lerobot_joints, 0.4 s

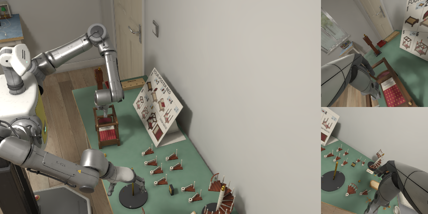R joints 14 141 -47 123 -35 13 159, 438 -476 310, 0 0 -100, 100 0 0, 104, tips 9 -10 133, 25 112 135, 7 113 135, -11 113 131. L joints 110 37 -111 114 -76 92 2, 426 140 195, 0 4 -100, 6 -100 -4, 11, tips 17 -31 122, 18 -71 123, 7 -47 80, -11 -44 71. Torso joints 693. Base. Camera 346 -1270 1376, 21 75 -63, 97 -25 3
{"right_j1.pos": 14.3, "right_j2.pos": 140.7, "right_j3.pos": -46.9, "right_j4.pos": 123.1, "right_j5.pos": -34.5, "right_j6.pos": 13.0, "right_j7.pos": 159.4, "right_grip.pos": 100, "right_thumb_x.pos": 8.8, "right_thumb_y.pos": -10.0, "right_thumb_z.pos": 133.1, "right_index_x.pos": 24.9, "right_index_y.pos": 112.2, "right_index_z.pos": 134.9, "right_middle_x.pos": 6.5, "right_middle_y.pos": 112.7, "right_middle_z.pos": 135.3, "right_ring_x.pos": -11.4, "right_ring_y.pos": 113.1, "right_ring_z.pos": 131.3, "left_j1.pos": 109.7, "left_j2.pos": 36.8, "left_j3.pos": -110.9, "left_j4.pos": 114.2, "left_j5.pos": -76.1, "left_j6.pos": 92.3, "left_j7.pos": 2.2, "left_grip.pos": 11, "left_thumb_x.pos": 16.6, "left_thumb_y.pos": -31.5, "left_thumb_z.pos": 122.0, "left_index_x.pos": 17.8, "left_index_y.pos": -71.1, "left_index_z.pos": 123.2, "left_middle_x.pos": 6.6, "left_middle_y.pos": -47.2, "left_middle_z.pos": 79.8, "left_ring_x.pos": -10.6, "left_ring_y.pos": -43.7, "left_ring_z.pos": 71.2, "t1.pos": 692.5, "forward.pos": 0.0, "left.pos": 0.0, "turn_left.pos": 0.0}

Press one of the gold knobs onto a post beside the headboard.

{"right_j1.pos": 14.2, "right_j2.pos": 140.7, "right_j3.pos": -46.9, "right_j4.pos": 123.1, "right_j5.pos": -34.5, "right_j6.pos": 13.0, "right_j7.pos": 159.4, "right_grip.pos": 100, "right_thumb_x.pos": 8.8, "right_thumb_y.pos": -9.9, "right_thumb_z.pos": 133.1, "right_index_x.pos": 24.9, "right_index_y.pos": 112.2, "right_index_z.pos": 134.9, "right_middle_x.pos": 6.5, "right_middle_y.pos": 112.7, "right_middle_z.pos": 135.4, "right_ring_x.pos": -11.4, "right_ring_y.pos": 113.1, "right_ring_z.pos": 131.4, "left_j1.pos": 111.1, "left_j2.pos": 37.8, "left_j3.pos": -110.0, "left_j4.pos": 114.6, "left_j5.pos": -74.8, "left_j6.pos": 93.5, "left_j7.pos": 1.3, "left_grip.pos": 11, "left_thumb_x.pos": 16.8, "left_thumb_y.pos": -31.4, "left_thumb_z.pos": 122.0, "left_index_x.pos": 17.9, "left_index_y.pos": -70.9, "left_index_z.pos": 123.1, "left_middle_x.pos": 6.6, "left_middle_y.pos": -47.4, "left_middle_z.pos": 80.1, "left_ring_x.pos": -10.7, "left_ring_y.pos": -43.9, "left_ring_z.pos": 71.1, "t1.pos": 692.5, "forward.pos": -0.1, "left.pos": 0.1, "turn_left.pos": 0.0}
